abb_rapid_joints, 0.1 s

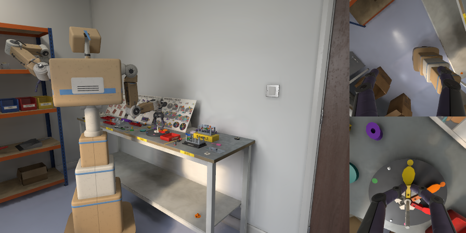R joints 4 -3 62 105 -19 -105 75, 197 -511 33, 0 0 -100, -49 -87 0, 5, tips 0 -9 146, 0 12 146. L joints 142 47 -124 114 -84 33 -122, 335 351 380, 0 0 -100, 0 -100 0, 126, tips 0 75 146, 0 -74 147. Torso joints 626. Base. Camera -1648 -141 501, 95 -26 -19, -27 -96 -1
T_ROB_R: MoveAbsJ [4.3,-3.3,62.3,105.4,-19.1,-105.4,75.3], vmax, fine, tool0;
T_ROB_R: g_MoveTo 5.3;
T_ROB_R: Set_thumb [0.0,-9.5,145.6];
T_ROB_R: Set_index [0.0,12.4,146.3];
T_ROB_L: MoveAbsJ [142.0,47.4,-123.8,113.9,-83.8,32.7,-122.0], vmax, fine, tool0;
T_ROB_L: g_MoveTo 126.1;
T_ROB_L: Set_thumb [0.0,74.5,146.0];
T_ROB_L: Set_index [0.0,-74.0,146.6];
Set_torso [625.7];
Set_base [0.0,0.0,0.0];

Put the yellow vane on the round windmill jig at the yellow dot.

T_ROB_R: g_MoveTo 9.0;
T_ROB_R: Set_thumb [0.0,-12.5,145.6];
T_ROB_R: Set_index [0.0,15.4,146.2];
